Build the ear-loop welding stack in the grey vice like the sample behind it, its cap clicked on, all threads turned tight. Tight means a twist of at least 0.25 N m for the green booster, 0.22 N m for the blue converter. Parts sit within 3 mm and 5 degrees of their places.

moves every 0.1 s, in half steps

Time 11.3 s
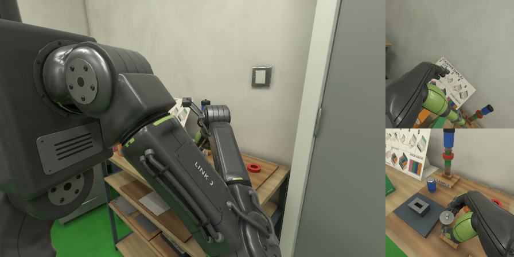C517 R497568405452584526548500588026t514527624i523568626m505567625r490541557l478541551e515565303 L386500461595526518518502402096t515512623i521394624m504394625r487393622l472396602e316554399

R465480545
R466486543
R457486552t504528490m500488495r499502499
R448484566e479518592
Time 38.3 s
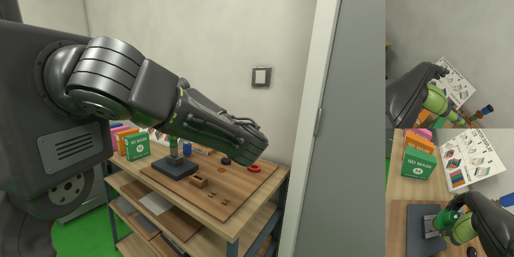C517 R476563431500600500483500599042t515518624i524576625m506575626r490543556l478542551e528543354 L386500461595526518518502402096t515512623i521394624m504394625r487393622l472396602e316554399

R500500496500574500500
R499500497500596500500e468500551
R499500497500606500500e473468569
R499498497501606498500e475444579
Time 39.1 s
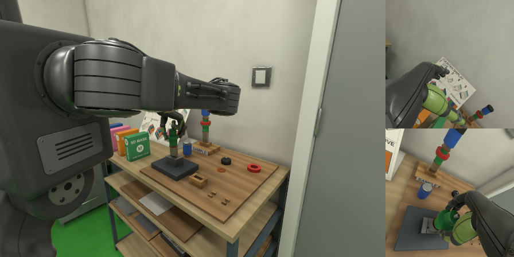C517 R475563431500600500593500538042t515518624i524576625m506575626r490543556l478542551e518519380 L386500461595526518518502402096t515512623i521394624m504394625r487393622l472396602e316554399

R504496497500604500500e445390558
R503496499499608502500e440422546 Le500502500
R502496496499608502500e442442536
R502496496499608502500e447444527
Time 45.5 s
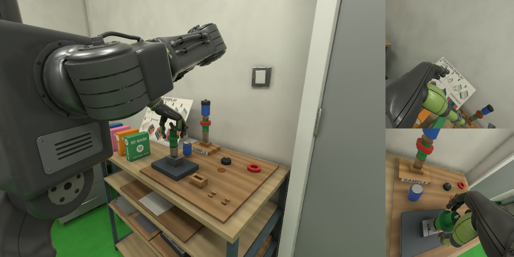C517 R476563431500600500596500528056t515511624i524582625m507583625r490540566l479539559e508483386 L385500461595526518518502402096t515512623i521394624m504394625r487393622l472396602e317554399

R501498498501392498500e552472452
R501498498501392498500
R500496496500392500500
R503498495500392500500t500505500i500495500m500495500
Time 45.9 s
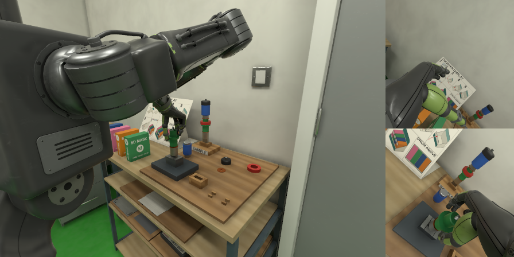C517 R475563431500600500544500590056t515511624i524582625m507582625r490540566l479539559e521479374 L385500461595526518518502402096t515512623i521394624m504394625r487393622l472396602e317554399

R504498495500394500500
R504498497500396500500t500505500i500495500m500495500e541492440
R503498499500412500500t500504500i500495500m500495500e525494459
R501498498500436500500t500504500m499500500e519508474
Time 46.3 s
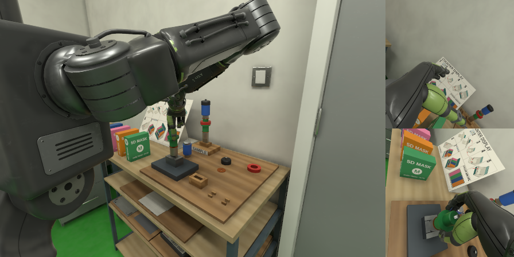C517 R475563430500600499481501598046t515516624i524577625m507577625r490540566l479539559e531478361 L386500461595526518518502402096t515512623i521394624m504394625r487393622l472396602e317554399

R502498501502482501500i499498500m500498500e517528488
R503498499502528501500t501519497i499492499m500492498r500500498l500500498
R501498498500566500500t503532491i498485497m500485495r500500497
R500498500500592500500t504533490i498483496m499484495l501500497
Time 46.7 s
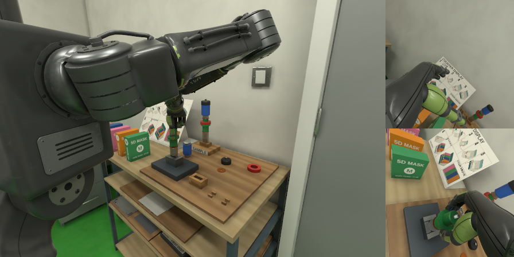C517 R476563430500600499503501600042t515519624i524576625m507576625r490540564l479540558e532483362 L386500461595526518518502402096t515512623i521394624m504394625r487393622l472396602e317554399

R499498502502604501500t503530491i498482496m499484495r500500497
R499498502502608501500t503526493i499484497m499486496r500500497l501501498
R500498500502610501500t503523495i499487498m500488497l500500498e431504578
R500498500500612500500t503519496i499490498m500491498r500500497l500500498e424500574
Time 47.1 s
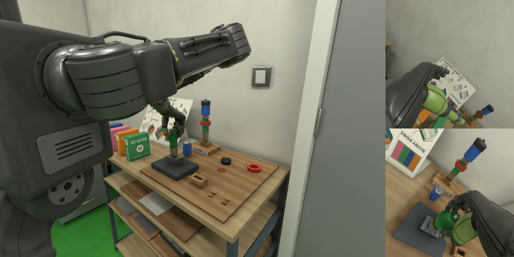C517 R476563431499600500574501567042t514518624i524575625m506575625r490540561l479540555e521486376 L385500462595526518518502402096t515512623i521394624m504394625r487393622l472396602e317554399

R500498500500612500500t503515498i499492499m500493499l500500498e420504568
R501498498500610500500t503511499i499494499m500495499r500501497l500501498
R501498498500610500500t503510499i499495499l500501498
R500500496497612501500t503510499m500496499r500501498l500501498e448526537
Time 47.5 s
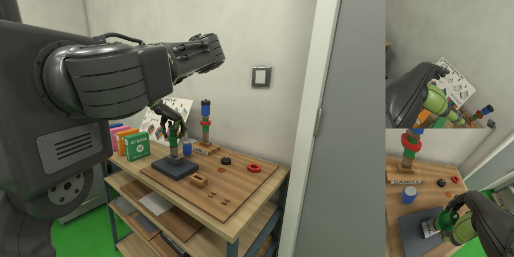C517 R476563431500600501600500492044t514516624i524575625m506575625r490541558l478541552e507489387 L385500462595526518518502402096t515512623i521394624m504394625r487393622l472396602e317554399

R500500496499612502500t503512498m500495499r500501498e449512531
R499500497500610500500t503516498i499492499m500494499r500501499l500501499
R499500497500610500500t503519497i499491499m500492498r500502499e472522517
R501502498501608503500t502518497
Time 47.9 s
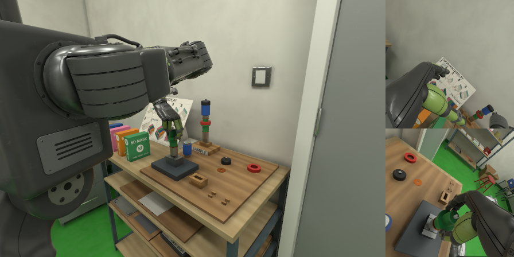C517 R475563431501600500568499427043t515517624i524576625m506576625r490542556l478542551e499493392 L385500462595526518518502402096t515512623i521394624m504394625r487393622l472396602e317554399

R501502498502592501500t501508499i500495499m500496499r499500500
R502502496500570500500t500499500i500500499m500501500r500499500
R502500496502542501500t500496500i500502500m500503500
R501500498502516501500t500495500i500505500m500504500
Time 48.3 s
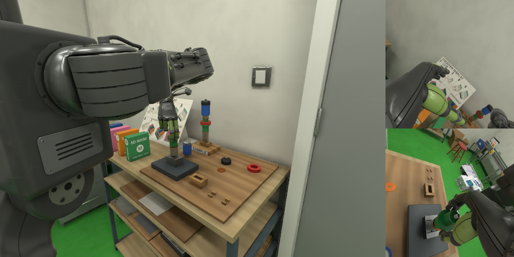C517 R475564431501600500520500402048t515515624i524578625m506578625r490542556l478542551e500497392 L386500462595526518518502402096t515512623i521394624m504394625r487393622l472396602e317554399

Rt500494500i499506500m500506500r500498502l501498502
Rt500497500m500504500r500499506l500499503
R502498496i500502500r500499505l500498505
R504498497500484500500l500499503
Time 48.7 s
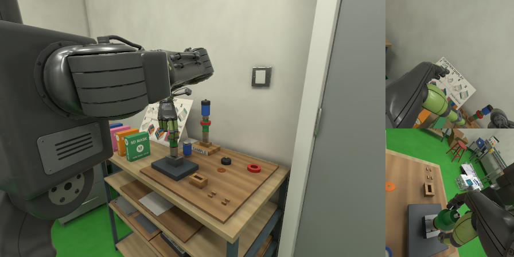C517 R475564431500600500522500402056t515511624i524583625m506582625r490540561l478540555e500497392 L385500462595526518518502402096t515512623i521394624m504394625r487393622l472396602e316554399

R504498497500460500500r500500502l500500502
R499498497500432500500r500500502l501500502
R499496497500408500500e491468500
R499496497500394500500r500500502l500500502
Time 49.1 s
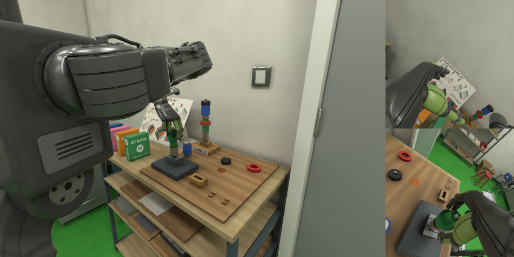C517 R475564431500600500571500429056t515511624i524583625m506582625r490540563l479540557e499493392 L385500462595526518518502402096t515512623i521394624m504394625r487393622l472396602e317554399

R501496498500390500500r500500502l500500502
R501498498500392500500r500500502
R501496498501392498500
R502496496501392498500
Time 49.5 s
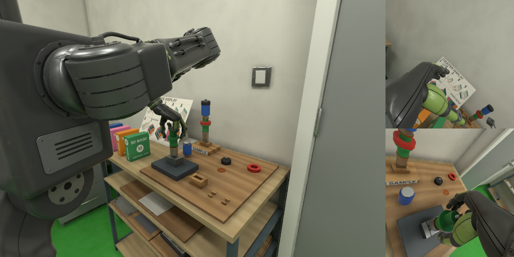C517 R475564431500600500600500504056t515511624i524583625m506582625r490540565l478540559e504485388 L385500461595526518518502402096t515512623i521394624m504394625r487393622l472396602e317554399

R502496496498392499500
R501498498498392499500l500499500
R501498498500390500500
R502498496501390498500e565486436
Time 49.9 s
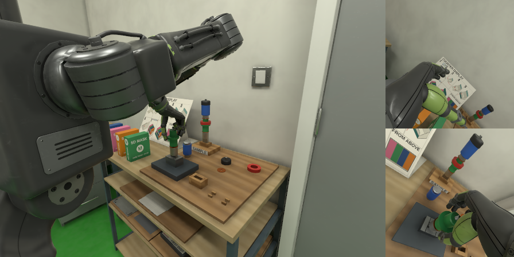C517 R475564431500600500565500576056t515511624i524583625m506582625r490540566l478539559e516480378 L385500461595526518518502402096t515512623i521394624m504394625r487393622l472396602e317554399

R503498495501392498500t500502500i500497500m500498500
R502496496500392500500t500505500i500495500m500495500
R502498496500392500500i500495500e548492434
R504498497500408500500t500505500i500495500m500495500e530494452
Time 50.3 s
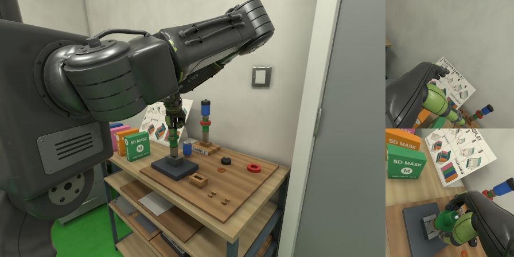C517 R475564430501600499499501600049t515515624i524578625m506579625r490540566l478539559e529478364 L386500461595526518518502402096t515512623i521394624m504394625r487393622l472396602e317554399

R503498499500432500500t500504500i500496500m500496500e521506470
R502498501501476503500t500501500i500499500m500499500e519526485
R503498499501522503500t501516497i499493499m500493498r500500499l501501499
R503498499500562500500t502531492i498487497m500487496r500500497l501501497
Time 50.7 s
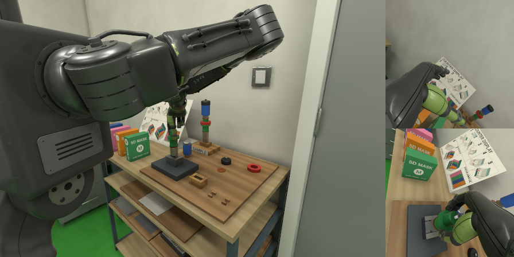C517 R475563431499600500478500598045t515517624i524576625m506577625r490540565l478539559e533482360 L386500462595526518518502402096t515512623i521394624m504394625r487393622l472396602e317554399

R500498500500590500500t503536489i498483496m499484494
R500498500502604501500t503531491i498485497m499485495r500500497
R500498500502608501500t503529492i499484497m499484495r500500497l500500498
R500498500500610500500t503526494i499486498m500486497l500500498e430504579
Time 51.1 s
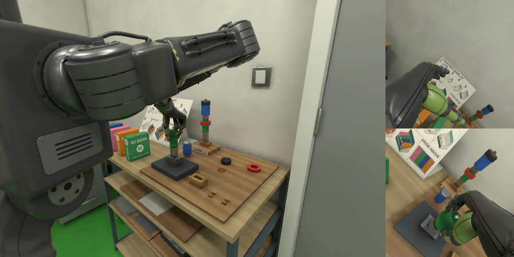C517 R475564431499600500557501582042t515519624i524575625m506576625r491540561l479540555e525485372 L385500461595526518518502402096t515512623i521394624m504394625r487393622l472396602e317554399

R500498500500610500500t502522495i499489498m500488497r500500497l500501498
R501498498500610500500t502518497i499491499m500491498r500500497l500501498e424502565
R501498498500612500500t502513498i499494499m500493499l500501498
R501498498500612500500t502510499i499495500m500494499r499501498l500501498
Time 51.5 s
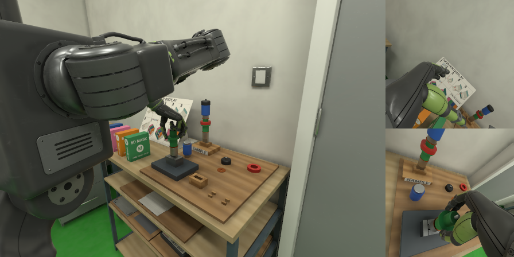C517 R475564431500600501599500514043t514517624i524575625m506576625r491540558l479541553e510487385 L385500462595526518518502402096t515512623i521394624m504394625r487393622l472396602e317554399

R500500496500610500500t502508499i499497500m500495499l500501498e448530539
R500500496499610502500e449512531
R499500497499610502500t502510499i499496499r500501499
R499500497499610502500t502512498i499494499m500494499
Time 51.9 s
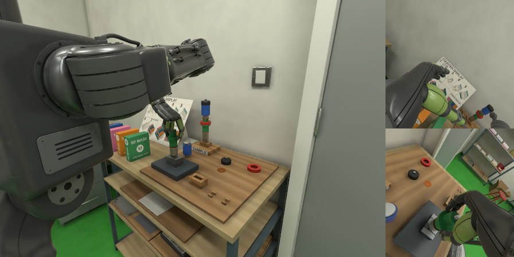C517 R475564431500600500577500436044t515517625i524576625m506576625r490541557l478542551e500491392 L385500461595526518518502402096t515512623i521394624m504394625r487393622l472396602e317554399

R500502496501608503500t502513498m500493499
R502502496502594501500t501506499i500497499m500497499
R502502496502572501500t500499500i500500501m500501500
R501502498502544501500t500497500i500502500m500502500
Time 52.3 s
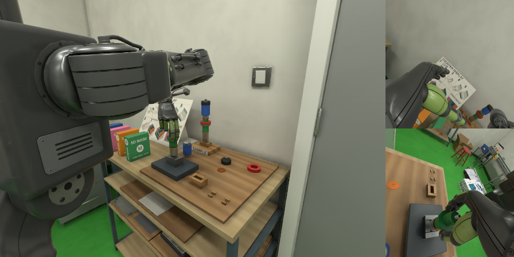C517 R475564431500600500524500403046t515516624i524577626m506578625r490542557l478542551e500497392 L386500461595526518518502402096t515512623i521394624m504394625r487393622l472396602e317554399

R503500499500518500500t500495500i500504500m500504500r500499500
R501500498500504500500t500494500i500507500m500506500r500499502l500499502
Rt500496500i500505500m500504500r500499504l501498503
R502498496l500498506
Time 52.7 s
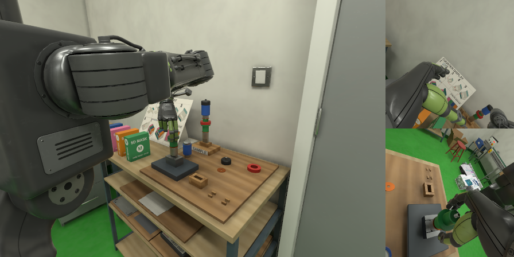C517 R475564431500600499520499402057t515511624i524583626m506583625r490540559l479540554e501498392 L385500462595526518518502402096t515512623i521394624m504394625r487393622l472396602e317554399

R504498497502486501500r500500506l500500504
R501498498502462501500l500500503
R501496498500434500500i500499500r500500504e487480505
R501496498501410498500l500500502
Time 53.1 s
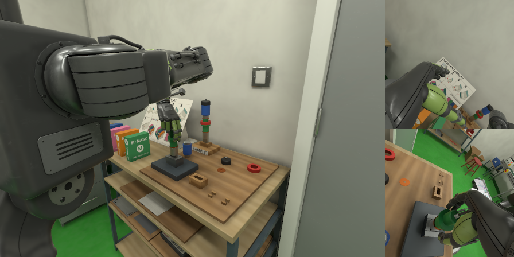C517 R475564431500600500546500411057t515511624i524583626m506583625r490540564l478540557e500496393 L386500462595526518518502402096t515512623i521394624m504394625r487393622l472396602e317554399

R501496498501396498500t500501500r500500502
R501496498500390500500l500500501
R501496498498392499500
R502496496499392497500l501499501
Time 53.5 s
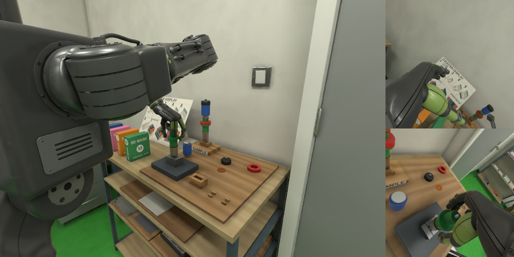C517 R475564431500600500598500481056t515511624i524582626m506583625r490540566l478540559e503489390 L385500461595526518518502402096t515512623i521394624m504394625r487393622l472396602e317554399

R502496496501392498500e537462469
R501496498500392500500
R501498498500392500500
R500498496500392500500
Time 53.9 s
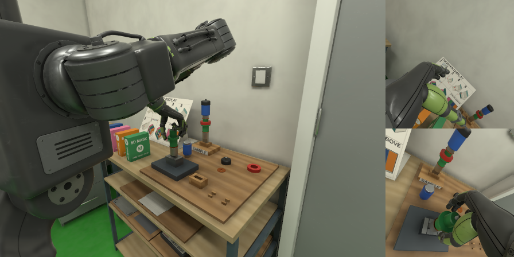C517 R475564431500600500580500559056t515511624i524582626m506583625r490540566l479539560e513482382 L385500461595526518518502402096t515512623i521394624m504394625r487393622l472396602e317554399

R500498496500390500500
R502498496501390498500t500501500i500499500m500499500e566490428
R504498497501392498500t500505500i500495500m500495500
R502498496498396499500
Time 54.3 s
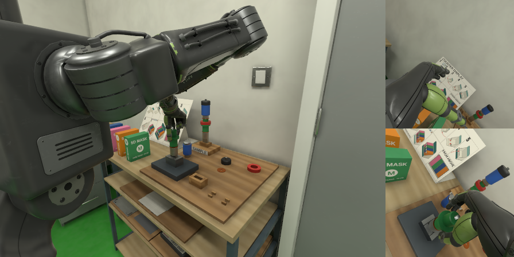C517 R475564431500600499511501599051t515514624i524579626m506580625r490540566l479539560e527480367 L386500461595526518518502402096t515512623i521394624m504394625r487393622l472396602e317554399

R504498497500408500500t500505500i500495500m500495500
R504496500502428501500t500504500i500496500m500495500e523506467
Rt500501500i500499500m500499500e520526481
R502498501500514500500t501514498i499493499m500494498r500500498l500500499
